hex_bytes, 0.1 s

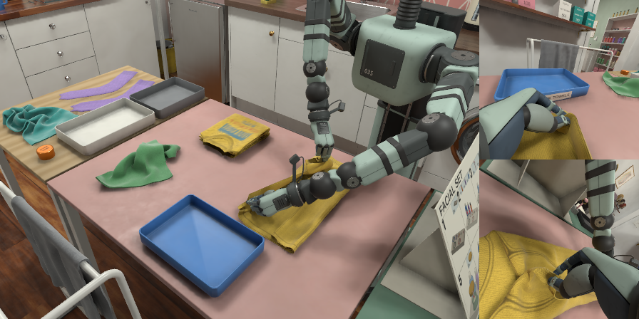R 259 667 915, 0 100 0, 11 0 -99, 0, tips 13 33 103, 14 45 103, 5 38 53, -8 36 47. L 34 693 749, -60 55 58, 69 -1 72, 0, tips 12 -35 105, 13 -46 106, 5 -38 53, -8 -36 47. Base. Camera 1534, 0 59 81, 100 0 0

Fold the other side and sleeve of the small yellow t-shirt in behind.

81380E8338038007DAFFF8008008008008008008008008008008008007E67FC7EC8048497F8FFF800800800800800800800800800800800800800800800
